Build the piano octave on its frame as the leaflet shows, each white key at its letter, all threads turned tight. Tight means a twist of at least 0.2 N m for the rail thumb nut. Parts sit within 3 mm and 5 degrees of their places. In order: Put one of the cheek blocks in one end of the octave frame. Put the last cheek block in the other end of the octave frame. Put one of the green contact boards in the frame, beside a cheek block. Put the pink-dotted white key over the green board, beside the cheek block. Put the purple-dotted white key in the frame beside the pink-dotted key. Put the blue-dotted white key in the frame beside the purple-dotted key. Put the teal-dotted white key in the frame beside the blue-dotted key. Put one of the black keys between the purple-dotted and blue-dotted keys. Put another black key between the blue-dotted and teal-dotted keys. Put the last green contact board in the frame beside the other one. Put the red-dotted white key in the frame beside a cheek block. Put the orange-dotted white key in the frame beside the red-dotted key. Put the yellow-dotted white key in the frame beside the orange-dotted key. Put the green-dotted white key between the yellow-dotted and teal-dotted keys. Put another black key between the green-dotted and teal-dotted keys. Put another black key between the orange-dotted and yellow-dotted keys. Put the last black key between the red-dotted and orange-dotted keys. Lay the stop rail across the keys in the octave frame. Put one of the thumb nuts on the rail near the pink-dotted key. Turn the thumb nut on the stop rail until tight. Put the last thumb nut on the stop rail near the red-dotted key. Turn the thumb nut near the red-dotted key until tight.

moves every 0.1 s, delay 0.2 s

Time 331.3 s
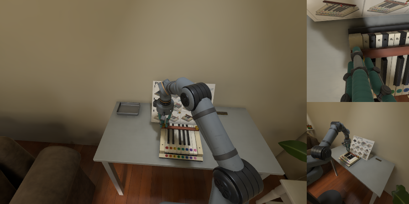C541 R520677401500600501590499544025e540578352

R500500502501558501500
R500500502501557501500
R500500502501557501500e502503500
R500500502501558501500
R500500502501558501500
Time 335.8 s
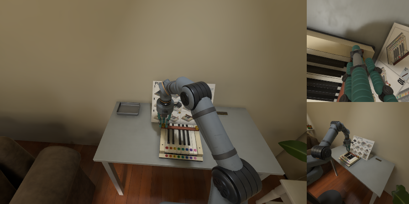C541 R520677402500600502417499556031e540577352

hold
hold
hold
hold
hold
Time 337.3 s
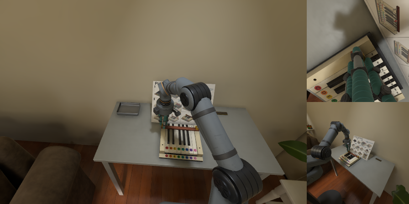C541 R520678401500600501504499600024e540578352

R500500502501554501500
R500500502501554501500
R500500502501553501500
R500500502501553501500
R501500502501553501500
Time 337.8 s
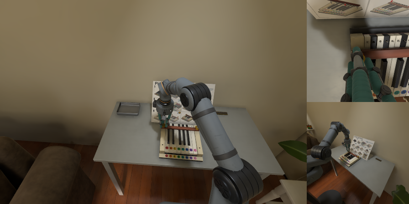C541 R520678401500600501587499550024e540579352

R501500501501553501500
R501500501501553500500
R501500501501553500500e501502499
R500500501501553500500
R500500501501553501500
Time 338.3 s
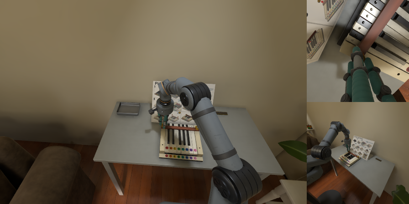C541 R520678402500600501588500453024e540578352

R500500501501553501500
R500500501501553500500
R500500501500553500500
R500500501500553500500
R500500501501553500500e502502497
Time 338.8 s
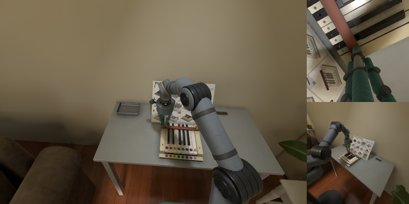C541 R520678402500600501508501400024e540578352

R500500501501551500500
R500500500500489500500
hold
hold
R500500500500499500500
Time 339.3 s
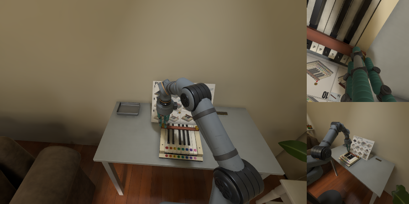C541 R520678402500600501466501406024e540579352

hold
R500500500500500500500
R500500500500505500500
R500500500500510500500
R500500500500508500500
hold
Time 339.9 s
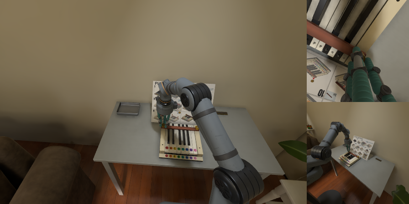C541 R520678402500600501464501407024e540579352

hold
R500500500500501500510
hold
R500500500500501500500
hold
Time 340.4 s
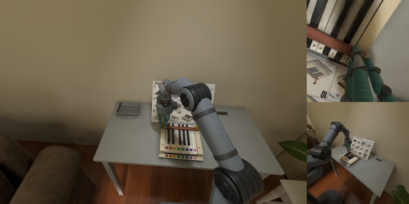C541 R520678402500600501460501408029e540579352

R500498500
R500491500
R500482500
R498472499
R495465498500500500536
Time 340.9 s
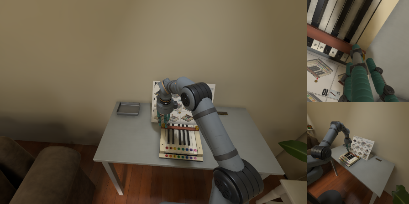C541 R520675402500600501459501409034e541578351

R486462494
R478463490
R469468486
R465474483
R466479484
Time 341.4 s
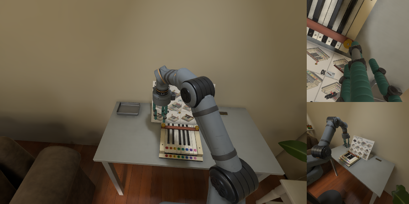C541 R513656399500600502459502409051e538569346

R471482487
R479487491
R486492494
R494497497
R499499499
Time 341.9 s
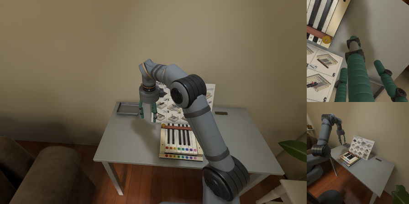C541 R498646392500600502459501409070e529564341

hold
hold
hold
hold
hold
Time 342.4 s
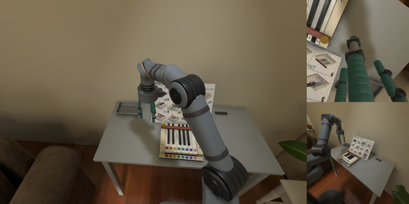C541 R497645391500600501459501409070e528564341

hold
hold
hold
hold
hold
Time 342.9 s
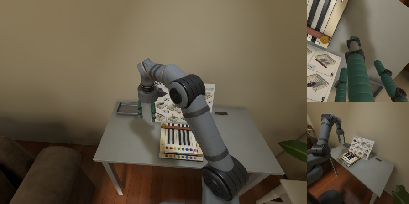C541 R497645391500600501459501409070e528564341

done
